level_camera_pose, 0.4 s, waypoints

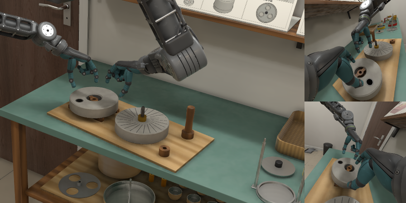R -71 793 1624, -40 92 -1, -64 -27 72, 46, tips 15 5 124, 15 88 125, 6 44 74, -10 40 66. L -183 802 1669, 25 94 -22, -94 19 -28, 45, tips 15 -5 125, 15 -88 126, 6 -44 74, -10 -40 66. Base. Camera 927, 4 46 89, 100 -8 0
R482698656460592499436473572046t500500500i500500500m500500500r500500500 L454701667525594478406519472045t500500500i500500500m500500500r500500500 B500500500

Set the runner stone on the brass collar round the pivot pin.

R478702661471596497411474537046 L449702668519598491402518488045
